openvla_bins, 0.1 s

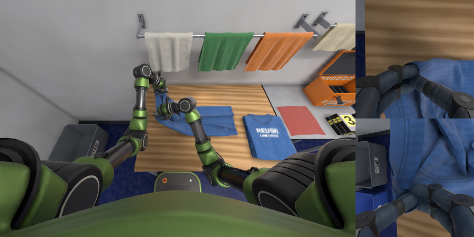R -107 -9 729, -39 29 87, 92 12 38, 0, tips 0 -5 140, 12 5 143, -12 7 144. L -112 -178 824, -1 23 97, 100 8 -1, 0, tips 0 2 139, 12 -4 143, -12 -6 144. Base. Head 0 60. Camera 1644, 0 -50 -87

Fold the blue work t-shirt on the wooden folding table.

132 124 119 128 125 133 0 128 128 128 128 128 128 128 128 128 131 124 119 133 125 127 0 128 128 128 128 128 128 128 128 128 128 128 128 128 128
